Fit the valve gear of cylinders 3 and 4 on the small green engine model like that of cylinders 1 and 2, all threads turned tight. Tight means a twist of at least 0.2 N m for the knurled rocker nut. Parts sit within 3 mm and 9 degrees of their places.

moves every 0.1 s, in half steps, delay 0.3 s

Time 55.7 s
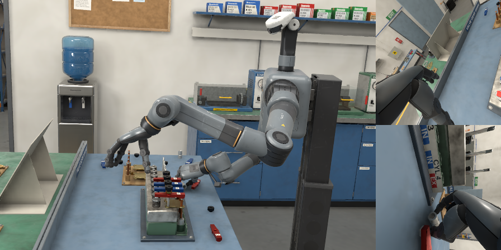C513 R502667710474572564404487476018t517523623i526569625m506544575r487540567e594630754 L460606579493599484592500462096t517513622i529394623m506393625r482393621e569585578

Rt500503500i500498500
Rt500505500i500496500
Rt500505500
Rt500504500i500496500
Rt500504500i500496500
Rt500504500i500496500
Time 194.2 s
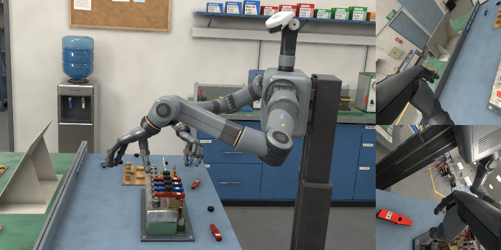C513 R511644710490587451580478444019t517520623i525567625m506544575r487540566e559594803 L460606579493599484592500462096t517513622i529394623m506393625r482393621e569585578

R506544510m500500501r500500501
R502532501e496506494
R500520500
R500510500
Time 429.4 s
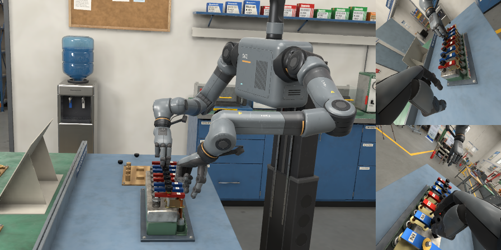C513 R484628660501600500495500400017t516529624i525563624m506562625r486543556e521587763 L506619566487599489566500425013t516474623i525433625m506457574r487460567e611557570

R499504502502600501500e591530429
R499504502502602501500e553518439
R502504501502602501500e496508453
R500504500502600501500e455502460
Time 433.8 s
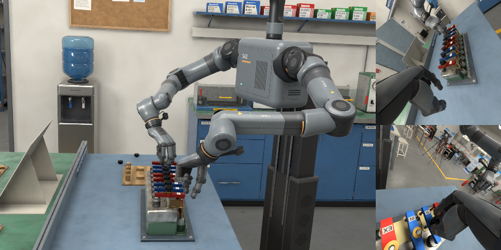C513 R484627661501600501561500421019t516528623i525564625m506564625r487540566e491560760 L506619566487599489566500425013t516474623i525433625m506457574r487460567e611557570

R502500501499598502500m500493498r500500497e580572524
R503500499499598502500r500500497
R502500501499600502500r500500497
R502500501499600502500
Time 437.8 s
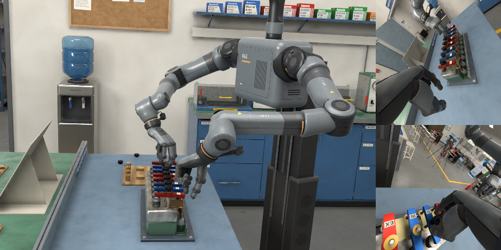C513 R484627661500600500573500431025t517526623i525568625m506568625r487540566e489558758 L506619566488599489566500425013t516474623i525433625m506457574r487460567e611557570

R498500499500504500500t500504501i499494500m500494500
R498500499500508500500
R500500500500516500500t500501499i500499499m500498499
R499500502500546500500t500505498i500498499m500497498r500500499
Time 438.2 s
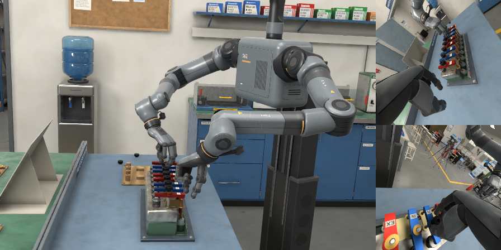C513 R484627661500600501573500431023t517527624i525566625m506566625r487540566e489558757 L506619566487599489566500425013t516474623i525433625m506457574r487460567e611557570

R499502502500580500500t501510497i500496499m500495498r500500497
R501500503499594502500t501512497i500494499m500494498e544520560
R502500501499596502500t501510498r500500497
R503500499500596500500i499493498r500500497
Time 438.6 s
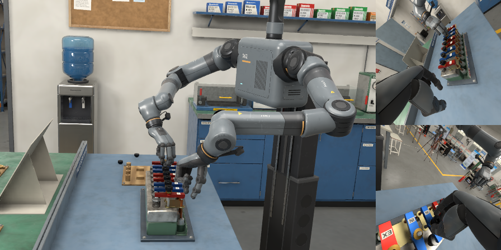C513 R484627661501600501553501415019t517529623i525564625m506564625r487540566e491558761 L506619566487599489566500425013t516474623i525433625m506457574r487460567e611557570

R503500499500598500500m500493497r500500497e585584514
R500502500501598503500r500500497
R500500500501598503500t501510497r500500497
R502500501501598503500
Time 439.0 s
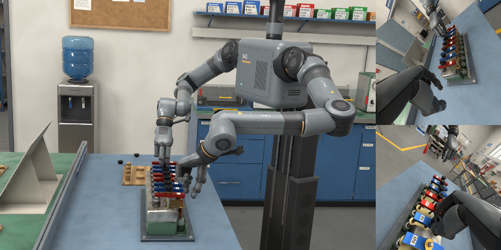C513 R484627661501600501483501401017t517530623i525564625m506564625r487540562e502566771 L506619566487599489566500425013t516474623i525433625m506457574r487460567e611557570

R500502500501598503500m500494498r500501497
R500502500502598501500e561560419
R500500500502598501500
R500500500504598502500r500501499
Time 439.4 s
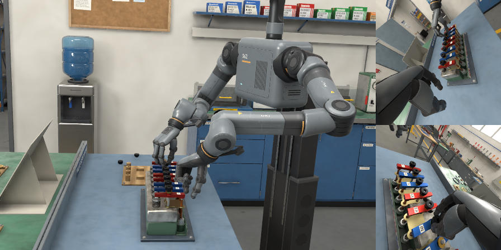C513 R484627660501600500421501438017t517530623i525564625m506564624r487540559e521585766 L506619566487599489566500425013t516474623i525433625m506457574r487460567e611557570

R500500500502598501500e539526394
R500500500502596501500
R500500500502590501500
R502500501502556501500
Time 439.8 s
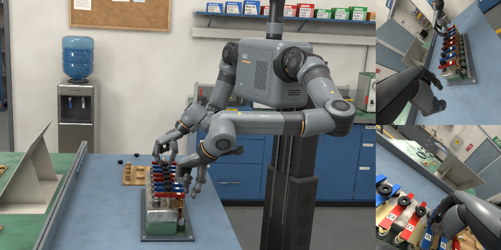C513 R484627660501600500400501507017t517530623i525564625m506564625r487542557e533596746 L506619566487599489566500425013t516474623i525433625m506457574r487460567e611557570

hold
hold
hold
Rt500505499i500497499m500497499
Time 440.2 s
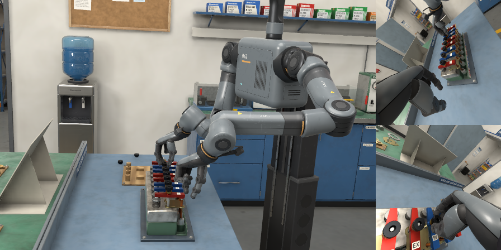C513 R484627660500600501418500557017t517530623i525564625m506564625r487542557e539598727 L506619566488599489566500425013t516474623i525433625m506457574r487460567e611557570

R502500501501496498500t499500500i500499500m500501500
R501500503501494498500t500499500i500501500
R501500503500486500500t500498500i500501500m500502500
R501500503498454499500t500498500i500502500m500502500e481500555
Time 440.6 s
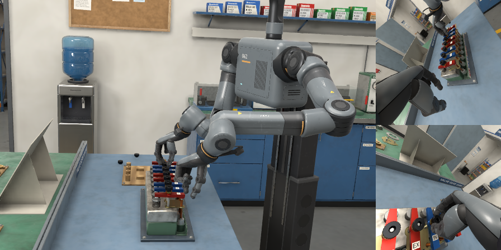C513 R484627660500600501418500557018t517530623i525564625m506564625r487542557e539598727 L506619566488599489566500425013t516474623i525433625m506457574r487460567e611557570

R501500503498420499500t500498500i500502500m500502500
R501500503498404499500t500499500
R501500503498402499500i500501500m500501500r500499503e459476605
R502500501498402499500i500501500m500501500r500499505
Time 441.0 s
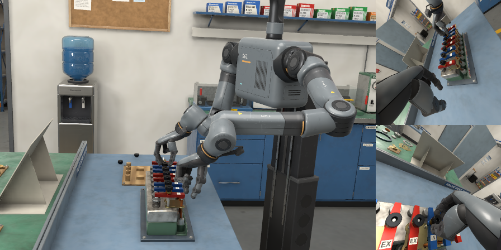C513 R484627660501600501406500535022t517528623i525566625m506566625r487542557e537598732 L506619566487599489566500425013t516474623i525433625m506457574r487460567e611557570

R502498501498402499500t500499500r500499505
R500498500498400499500r500499505e439440586
R500498500498402499500
R499498502498402499500r500500503
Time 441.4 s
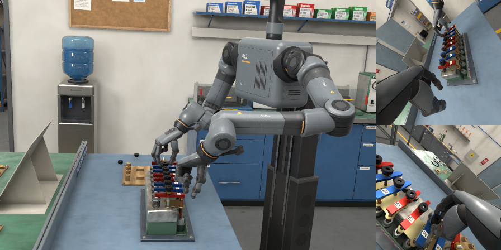C513 R484628661501600501407501464024t517527623i525568625m506567625r487541560e529593754 L506619566487599489566500425013t516474623i525433625m506457574r487460567e611557570

R497498501498400499500r500500502
R497498501499402497500
R497498501499402497500
R496496500499402497500e421420474
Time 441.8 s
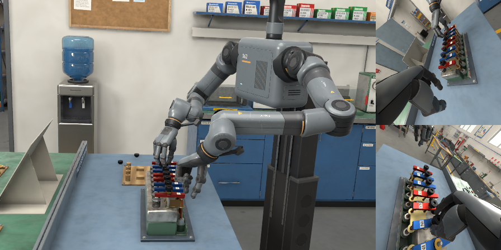C513 R484628661500600502456501410025t517526623i525568625m506568625r487540565e515579769 L506619566487599489566500425013t516474623i525433625m506457574r487460567e611557570

R496496500499404497500
R498496499499402497500
R501498498499408497500
R504498497499442497500m500501500
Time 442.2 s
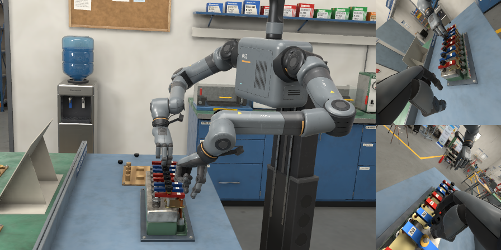C513 R484628661499600502528502404025t517526623i525568625m506567625r487540565e496561769 L506619566487599489566500425013t516474623i525433625m506457574r487460567e611557570

R501496498499480497500
R502498501500496500500r500500501
hold
R499500502
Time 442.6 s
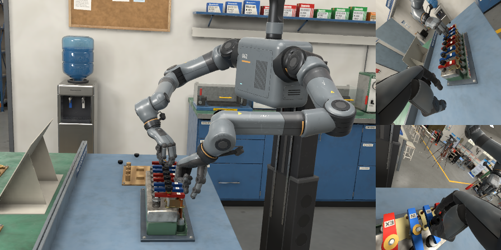C513 R484627661501600501573500431025t517526623i525568625m506568625r487540565e488557758 L506619566488599489566500425013t516474623i525433625m506457574r487460567e611557570

hold
hold
R498500499
hold
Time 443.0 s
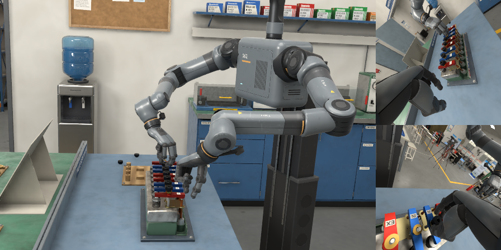C513 R484627661500600500573500432025t517526623i525568625m506568625r487540566e488557757 L506619566487599489566500425013t516474623i525433625m506457574r487460567e611557570

hold
R500500500
hold
hold
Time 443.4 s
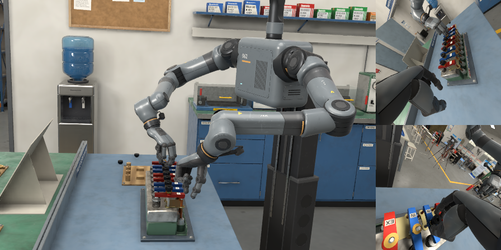C513 R484627661500600501573500432025t517526623i525568625m506568625r487540566e488557757 L506619566487599489566500425013t516474623i525433625m506457574r487460567e611557570

R500500500500502500500t500504500i499494500m500495500
R500500500500504500500
R499500502500506500500t500504500i500497500m500495500
R499500502500514500500t500499500i500497499m500499500
R499500502500546500500t500504499i500495499m500498499
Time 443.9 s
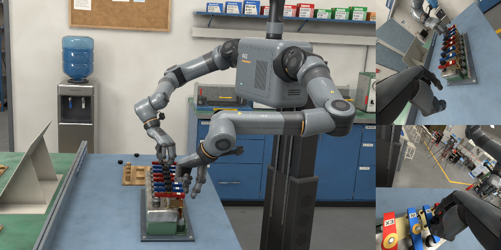C513 R484627661501600501572500431022t517528623i525566625m506566625r487540566e488557757 L506619566487599489566500425013t516474623i525433625m506457574r487460567e611557570

R499502502502580501500t501508498i499493498m500496498r500500497
R501502503499596502500t501511497i499492498m500495498
R502500501499596502500m500495498r500500497e555540552
R502500501499596502500r500500497
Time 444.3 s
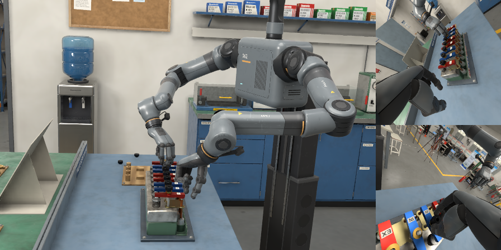C513 R484627661501600502553501415019t517529623i525565625m506564625r487540566e489557761 L506619566487599489566500425013t516474623i525433625m506457574r487460567e611557570

R501500498499596502500r500500497
R501500498499598502500t502509498r500500497
R501500498499600502500r500500497
R500500500501600503500
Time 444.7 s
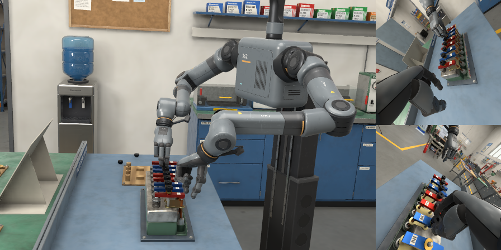C513 R484628661501600502483502401017t516531623i525564625m506563624r487540562e500564771 L506619566487599489566500425013t516474623i525433625m506457574r487460567e611557570

R498500499501598503500r500501498
R499500497502598501500
R499500497502598501500e550552409
R498500499502596501500m500497499r500501499
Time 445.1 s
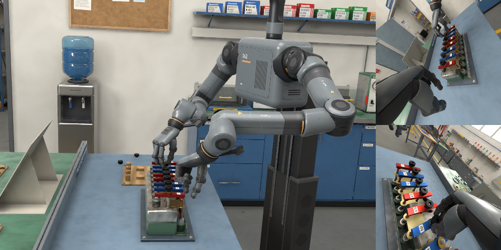C513 R484627661501600500421501439017t516530623i525564625m506563624r487540559e518583766 L506619566487599489566500425013t516474623i525433625m506457574r487460567e611557570

R498500499504596502500
R499500497504598502500e535520390
R499500497502592501500
R501500498502556501500t503511497r500501499
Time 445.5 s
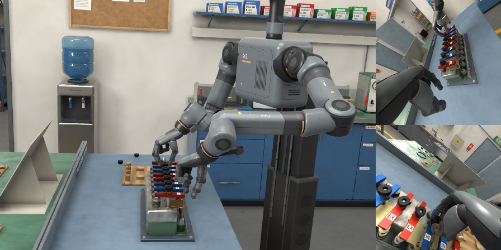C513 R484627660501600500400501507017t516529623i525563625m506562624r487542558e530595748 L506619566487599489566500425013t516474623i525433625m506457574r487460567e611557570

R500500500503520499500
R500500500
hold
Rt503508498i500496499m500497499
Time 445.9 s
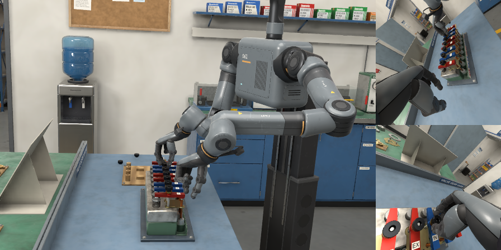C513 R484627660500600500417500556017t516530623i525563625m506563624r486543557e537598729 L506619566487599489566500425013t516474623i525433625m506457574r487460567e611557570

Rt501503500i500498500m500499500
R498500499500498500500t500499500i500501500m500501500
R500500500500496500500t500499500m500501500
R500500500500488500500t500498500i500502500m500502500
R500500500500456500500t500498500i500502500m500503500
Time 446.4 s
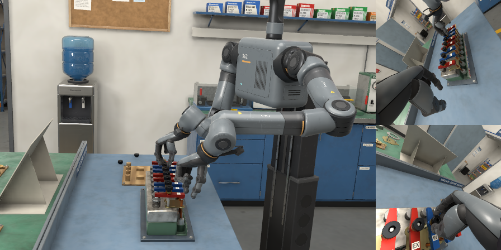C513 R484627660501600501417500556018t516529623i525564625m506563625r486543556e536598728 L506619566487599489566500425013t516474623i525433625m506457574r487460567e611557570

R500500500498420499500t500497500i500502500m500503500e469492589
R501500503498406499500t500498500
R502500505500402500500t500500499i500502500r500499503
R503500504500402500500t500501500r500499505e454462600
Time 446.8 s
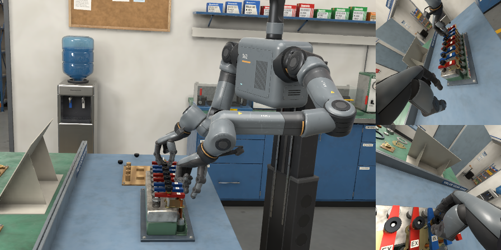C513 R483627660501600501410500543022t516527624i525566625m506565625r486543556e535598732 L506619566487599489566500425013t516474623i525433625m506457574r487460567e611557570

R502500501499402497500r500499505
R500500500499402497500t501500501r500499505
R497498501498404499500r500499505
R497498501498404499500r500499504e423416555
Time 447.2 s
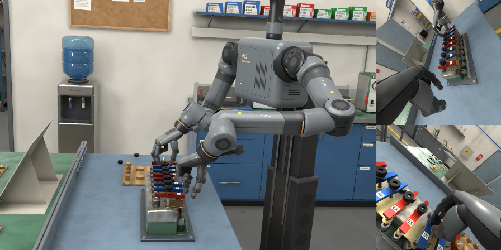C513 R484628661500600501404500472025t516526623i525568625m506567625r487542559e526592755 L506619566487599489566500425013t516474623i525433625m506457574r487460567e611557570

R499498502499402497500r500499503
R496498503499402497500
R495498502499402497500
R495498502499404497500e425422471
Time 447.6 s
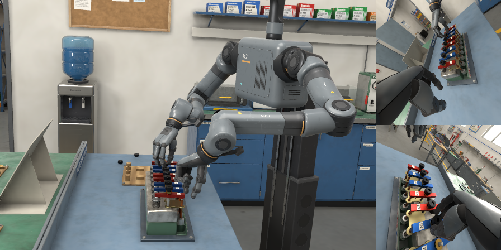C513 R484628660500600502448501415026t517526624i525568625m506567625r487541565e513578770 L506619566487599489566500425013t516474623i525433625m506457574r487460567e611557570

R496498500499404497500
R498498499499404497500
R501498498499408497500i500498499m500502500
R504498497499440497500
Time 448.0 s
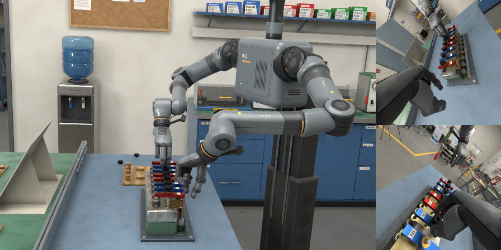C513 R484628661499600502519502402026t517526624i525569625m506567625r487540566e495558769 L506619566487599489566500425013t516474623i525433625m506457574r487460567e611557570

Rm500502500
Rm500501500
Rm500499500
Ri500501500m500499500
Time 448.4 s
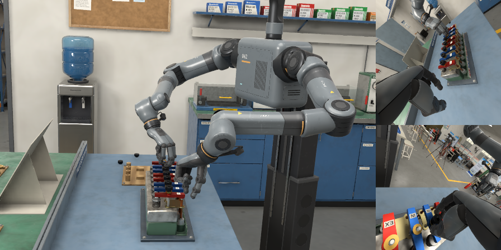C513 R484628661500600500572500431025t517526624i525568625m506568624r487540566e487555757 L506619566488599489566500425013t516474623i525433625m506457574r487460567e611557570

hold
Rt500506499i500496500m500495500
hold
R500498500500504500500m500495500
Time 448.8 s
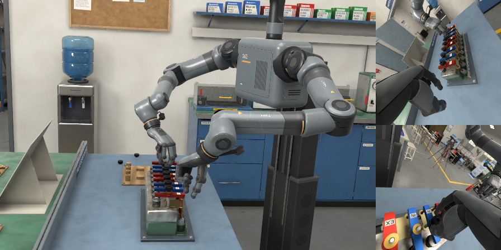C513 R484627661501600500573500432025t517526624i525567624m506568624r487540566e487555757 L506619566487599489566500425013t516474623i525433625m506457574r487460567e611557570

R499498502500508500500t500502500i500500499m500500499
R499500502500530500500t501506498i500498499m500498498r500500498
R499502502502566501500t501508498i500497499m500497498r500500497
R501502503502588501500t501507498
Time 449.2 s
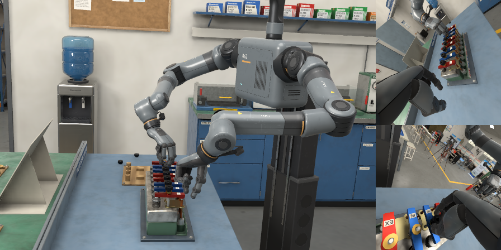C513 R484627661501600500572500431019t517529624i525566625m506564625r487540566e487555757 L506619566487599489566500425013t516474623i525433625m506457574r487460567e611557570

R502500501499592502500t501507498i500495499r500500497e544524555
R504500500499594502500t501508498i499494499m500496499r500500497
R503500499499596502500t501509498i499493499
R504500497499596502500t502509498r500500497
